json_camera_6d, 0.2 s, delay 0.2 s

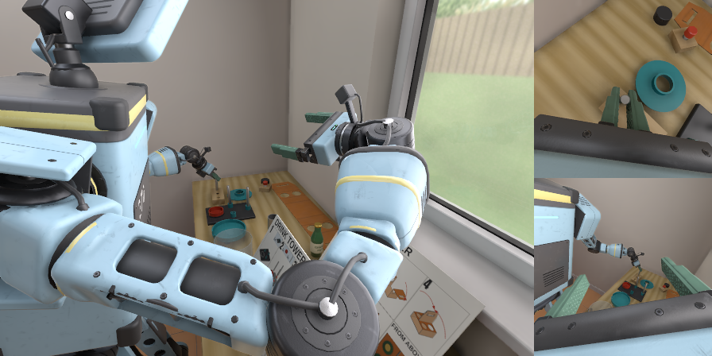R 60 -98 592, -68 -21 70, 64 -64 43, 110. L -255 0 1390, 46 52 72, 72 26 -64, 12. Base. Camera 641, -1 -92 -40
{"right": {"position": [0.060, -0.098, 0.592], "rotation": [-0.354, -0.742, -0.570, 0.642, -0.636, 0.429], "gripper": 0.110}, "left": {"position": [-0.255, 0.000, 1.390], "rotation": [0.519, -0.816, 0.254, 0.722, 0.260, -0.641], "gripper": 0.012}, "base": [0.000, 0.000, 0.000]}

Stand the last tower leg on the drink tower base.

{"right": {"position": [0.060, -0.098, 0.592], "rotation": [-0.354, -0.742, -0.570, 0.642, -0.635, 0.429], "gripper": 0.110}, "left": {"position": [-0.256, -0.019, 1.382], "rotation": [0.519, -0.816, 0.255, 0.722, 0.260, -0.641], "gripper": 0.000}, "base": [0.000, 0.000, 0.000]}
